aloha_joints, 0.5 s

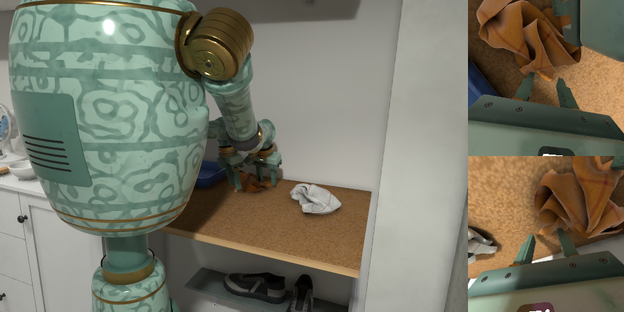R joints 44 -11 -10 44 153 79 -3, 609 -96 31, 34 3 -94, 6 100 5, 45. L joints 44 -5 -47 56 55 -93 34, 513 -11 27, 14 -13 -98, -57 -82 3, 45. Torso joints 459. Base. Camera -524 -589 440, 84 47 -25, 49 -87 1
[0.769, -0.081, -0.828, 0.974, 0.957, -1.625, 0.592, 0.40, 0.773, -0.192, -0.180, 0.771, 2.662, 1.384, -0.051, 0.41, 0.459, 0.000, 0.000, 0.000]

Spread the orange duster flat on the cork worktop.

[0.776, -0.096, -0.837, 0.914, 0.936, -1.566, 0.557, 0.40, 0.789, -0.200, -0.159, 0.699, 2.672, 1.314, -0.029, 0.41, 0.459, 0.000, 0.000, 0.000]
